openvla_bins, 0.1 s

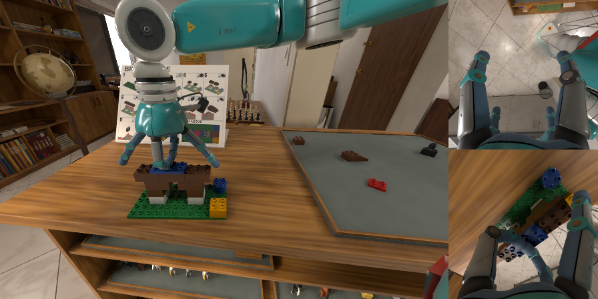R -107 32 317, -1 89 46, -2 46 -89, 0, tips 0 -6 106, 90 0 113, 0 3 105, -91 0 112. L -398 -147 -181, 1 89 46, 82 -27 51, 126, tips 0 73 123, 73 0 123, 0 -73 123, -73 0 123. Base. Head -35 28. Camera 1093, 0 -89 -46

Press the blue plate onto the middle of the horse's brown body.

128 125 126 128 128 128 0 128 123 132 131 128 126 128 135 134 125 128 126 128 128 128 128 128 128 255 128 128 128 128 128 128 128 128 128 128 128 128 128 128 128 128 128
